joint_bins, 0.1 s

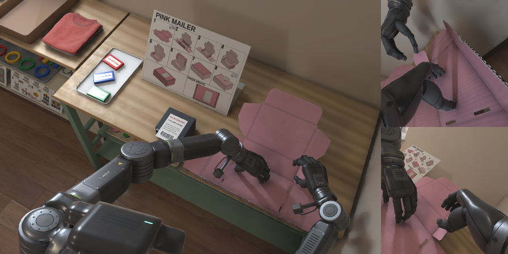R joints 28 14 6 77 64 -57 -48, 613 -225 850, 38 40 -83, 74 41 54, 31, tips 15 24 124, 21 70 125, 4 70 125, -13 71 122, -28 72 109. L joints 66 0 -81 41 94 -45 -64, 568 -84 757, 18 -1 -98, -3 100 -1, 83, tips 15 2 124, 21 -96 125, 4 -96 125, -12 -97 122, -27 -97 106. Torso joints 295. Base. Camera -14 -135 1924, 48 25 -84, 47 -88 1

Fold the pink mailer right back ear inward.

134 132 124 122 130 121 122 104 128 123 128 128 133 128 128 133 128 128 133 128 129 133 128 128 128 128 128 128 128 128 181 128 128 128 128 127 128 128 128 128 128 128 128 128 128 128 128 128 128 128
